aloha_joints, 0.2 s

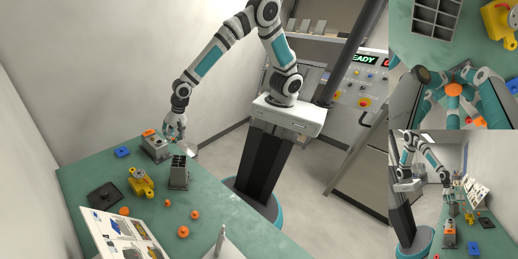R joints 35 32 106 2 32 56, 524 -324 1042, 16 -9 -98, -6 -99 8, 18, tips 0 -16 146, 16 -5 146, 10 14 146, -10 14 146, -16 -4 146. Torso joints 816. Base. Camera 1005 148 1559, -67 -48 -57, -61 79 4
[0.619, 0.554, 1.850, 0.033, 0.557, 0.982, 0.11, 0.000, -0.016, 0.146, 0.016, -0.005, 0.146, 0.010, 0.014, 0.146, -0.010, 0.014, 0.146, -0.016, -0.004, 0.146, 0.816, 0.000, 0.000, 0.000]

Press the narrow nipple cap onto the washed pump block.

[0.698, 0.619, 1.750, 0.027, 0.589, 0.977, 0.02, 0.000, 0.005, 0.131, -0.014, 0.006, 0.123, -0.009, -0.013, 0.123, 0.010, -0.012, 0.122, 0.016, 0.004, 0.121, 0.816, 0.000, 0.000, 0.000]
